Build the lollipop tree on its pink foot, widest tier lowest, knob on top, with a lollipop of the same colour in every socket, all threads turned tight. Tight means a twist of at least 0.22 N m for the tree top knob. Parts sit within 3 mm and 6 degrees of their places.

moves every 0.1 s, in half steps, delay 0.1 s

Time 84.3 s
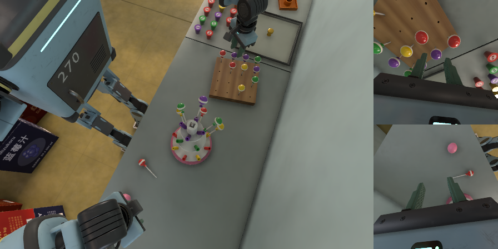C571 R458650234500600499437500578050e385590208 L546669387500600500455500590038e496608446

hold
L500520500
L500542500
L497550501500498500500e499512494
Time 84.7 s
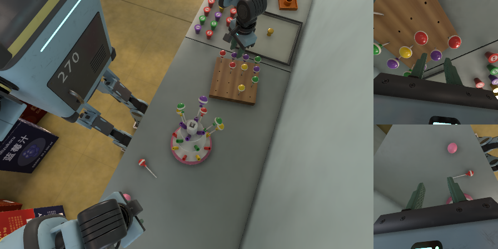C571 R458650234500600499437500578050e385590208 L546675387500600500455500589038e496610445

L500538500
L500520500
L498510499
hold
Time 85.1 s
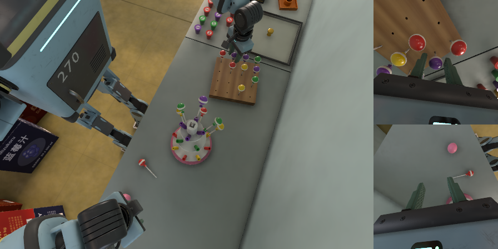C571 R458650234500600499437500578050e385590208 L546679387500600500455500589038e496611445

L500500500500500500482
hold
hold
hold
